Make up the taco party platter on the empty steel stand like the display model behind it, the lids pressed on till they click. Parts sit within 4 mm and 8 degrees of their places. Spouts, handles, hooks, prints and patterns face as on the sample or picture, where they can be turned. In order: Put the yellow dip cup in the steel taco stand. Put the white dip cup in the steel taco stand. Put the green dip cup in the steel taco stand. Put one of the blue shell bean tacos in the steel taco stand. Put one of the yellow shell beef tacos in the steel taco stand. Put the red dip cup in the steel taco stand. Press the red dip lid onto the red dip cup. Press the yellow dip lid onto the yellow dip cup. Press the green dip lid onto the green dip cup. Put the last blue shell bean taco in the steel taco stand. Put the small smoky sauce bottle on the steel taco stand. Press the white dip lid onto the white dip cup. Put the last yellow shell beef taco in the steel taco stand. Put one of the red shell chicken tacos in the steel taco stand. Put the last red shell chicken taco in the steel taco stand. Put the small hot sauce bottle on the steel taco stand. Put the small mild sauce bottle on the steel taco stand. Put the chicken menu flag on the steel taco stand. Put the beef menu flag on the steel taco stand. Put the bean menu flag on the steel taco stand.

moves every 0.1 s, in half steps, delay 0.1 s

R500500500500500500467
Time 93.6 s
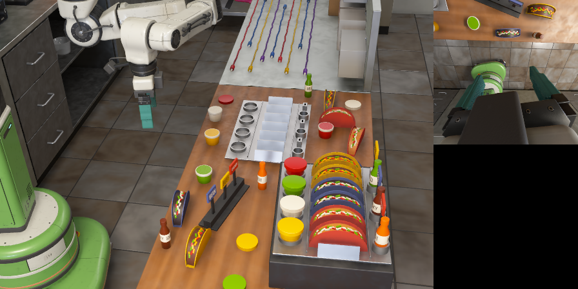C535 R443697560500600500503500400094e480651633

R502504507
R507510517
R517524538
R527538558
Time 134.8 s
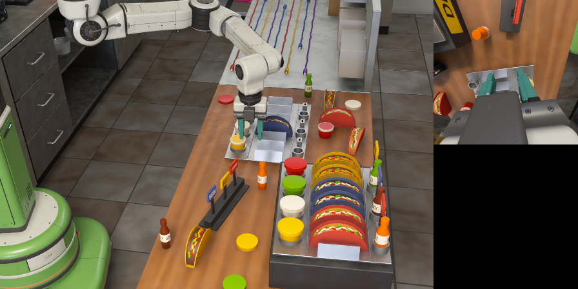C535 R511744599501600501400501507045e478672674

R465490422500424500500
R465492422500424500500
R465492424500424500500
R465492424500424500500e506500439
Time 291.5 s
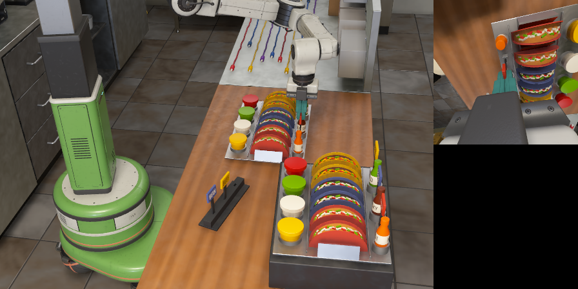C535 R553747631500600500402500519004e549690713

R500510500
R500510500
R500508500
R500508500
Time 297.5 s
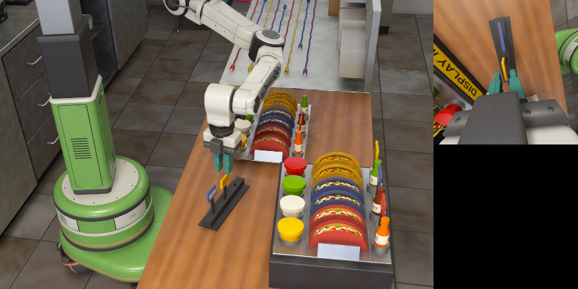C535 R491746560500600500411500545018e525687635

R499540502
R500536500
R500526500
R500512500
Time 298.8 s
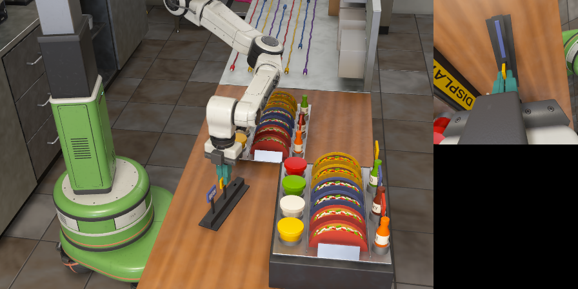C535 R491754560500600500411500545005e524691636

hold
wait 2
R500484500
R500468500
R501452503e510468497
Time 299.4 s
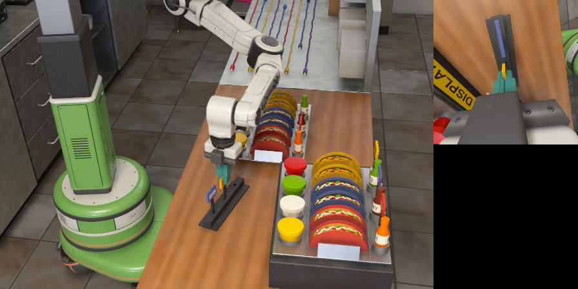C535 R491753560499600500411500545004e524691636

R506442508e516464503
R517444531500498500500
R531452557502496501500
R548456582502494501500
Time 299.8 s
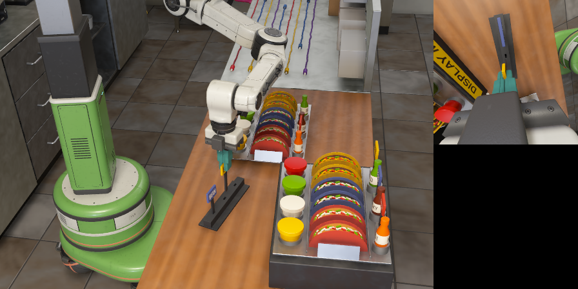C535 R494740565500600499410500544004e531685641

R559458599500494500500
R564462609500494500500e565490605
R564466613502494501500e558488609
R564468613502494501500e548490612
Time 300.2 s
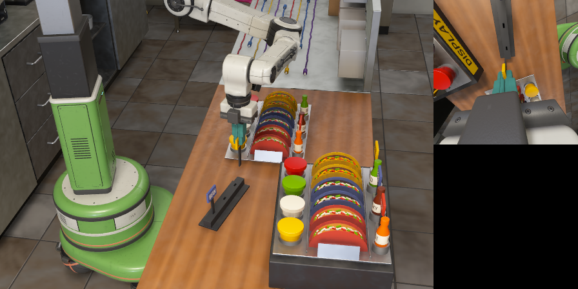C535 R506732586500600499408500540004e545683663

R565468611502492501500e542486618
R565470611502492501500e536462622
R565472611500494500500e527462630
R564472613500494500500e514476630
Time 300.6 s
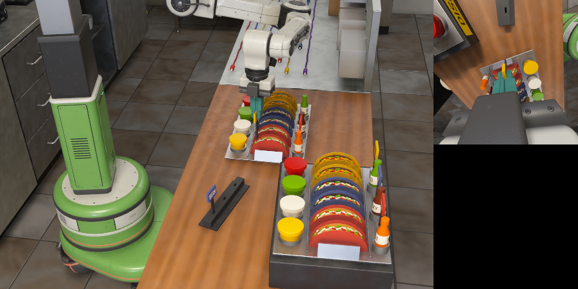C535 R520725610500600499406500535004e552677690

R564474613502492501500e504488630
R564476613502492501500e493478629
R565476611500494500500e484458632
R565480611500494500500e473466633
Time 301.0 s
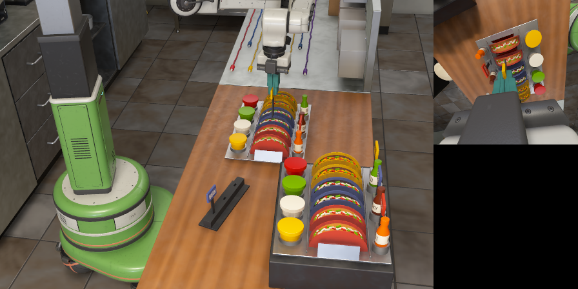C535 R532720631500600499405500531004e552674711

R564486613500492500500e462488627
R566496614500492500500e454500613
R564504613502492501500e449506603
R565516611502492501500e446510596
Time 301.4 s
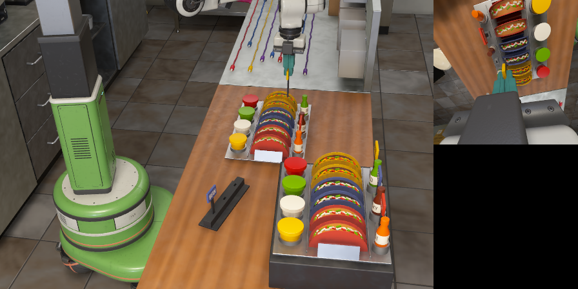C535 R548718659500600498403500525004e542671744

R563534606500494500500e443522586
R557556598501494498500e445534572
R548576582501494498500e454536552
R533592556
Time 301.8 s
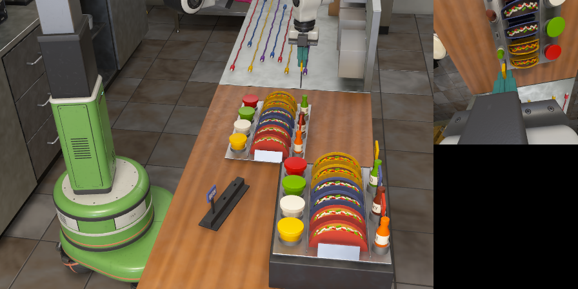C535 R559725679499600499402500521004e532675757

R519586532
R508568513
R502544505
R500520500
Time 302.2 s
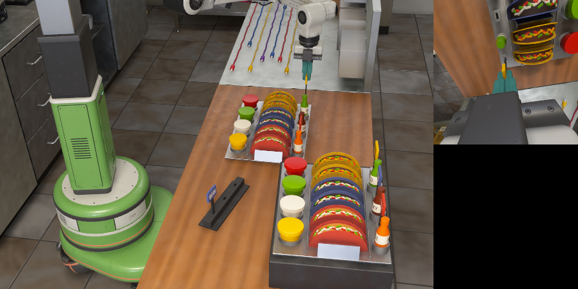C535 R564743687499600499402500520004e527684761

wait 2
R498498499
hold
R498498499
R498498499
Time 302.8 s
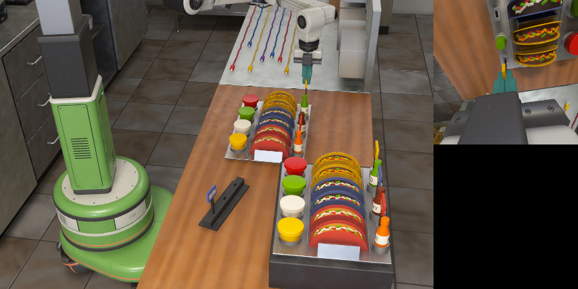C535 R564745687500600499402500519004e526686761

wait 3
R500504500503498499500
R500508500
R498510499502500501500
R500510500
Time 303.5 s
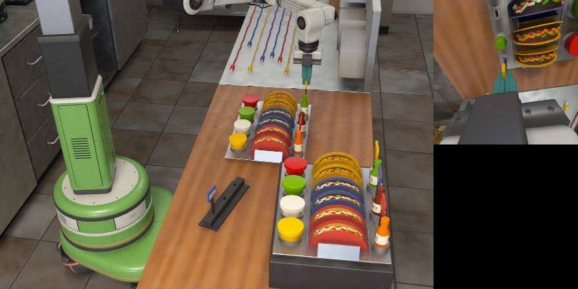C535 R564746687500600500402500519004e527686761

R500510500
R500510500
R500510500
R498510499
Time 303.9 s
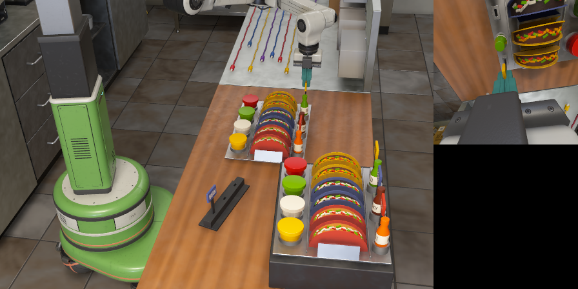C535 R564749687500600500402500519004e527688761

R498510499
R500510500
R500510500
R500510500
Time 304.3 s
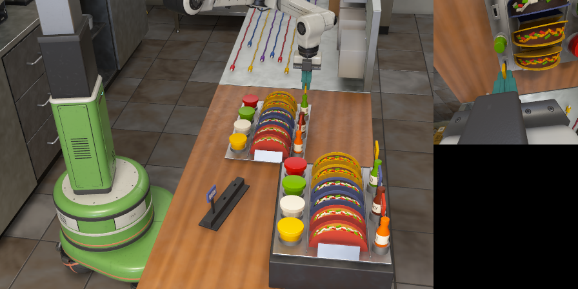C535 R564751687500600500402500519004e526689760

R500510500
R500508500
R500504500
R500502500
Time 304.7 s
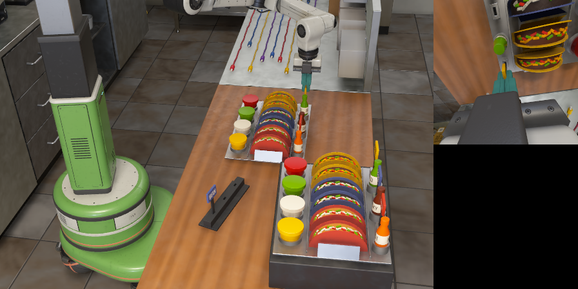C535 R564753687500600500402500519004e526690760

hold
hold
R500500500
hold
hold
hold
R500500500500500500514
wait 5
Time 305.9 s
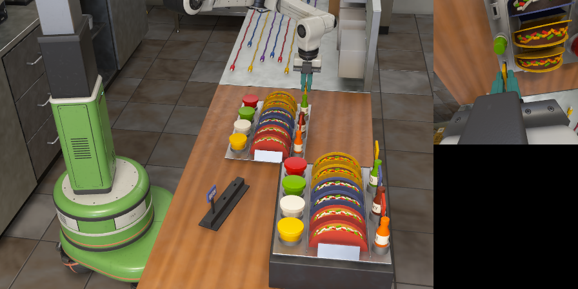C535 R564753687500600500402500519018e526690760

hold
hold
hold
hold
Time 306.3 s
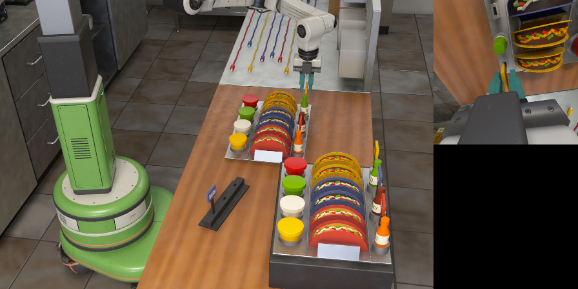C535 R564753687500600500402500519018e526690760

hold
hold
hold
R500486500
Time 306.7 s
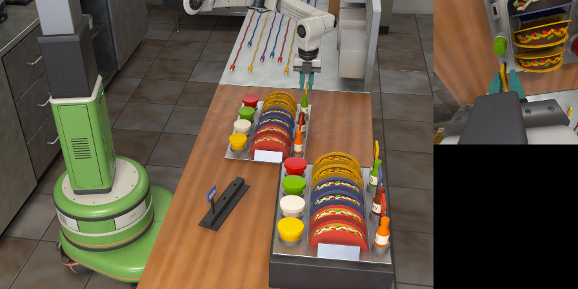C535 R564753687500600500402500519018e526690760

R498472499
R498460495
R492454487
R479458463500502500500
